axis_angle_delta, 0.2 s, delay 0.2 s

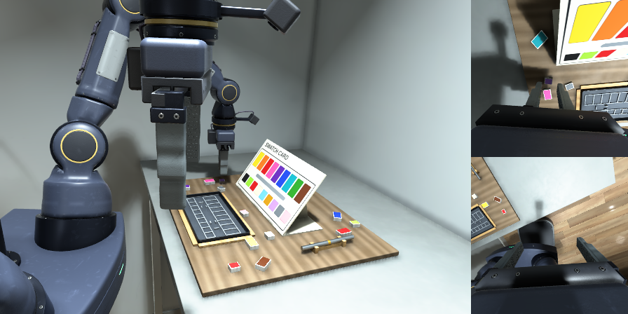R 340 -200 288, 0 0 -100, 0 -100 0, 110. L 366 427 62, 0 0 -100, 15 -99 0, 30. Base. Camera 385 -518 406, 2 95 -31, 100 -1 4

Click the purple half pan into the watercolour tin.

right position: 0.0 0.0 0.0
left position: -0.2 0.2 -1.1; rotation: -0.05 0.13 -0.99 0.5
base: 0.0 0.0 0.0
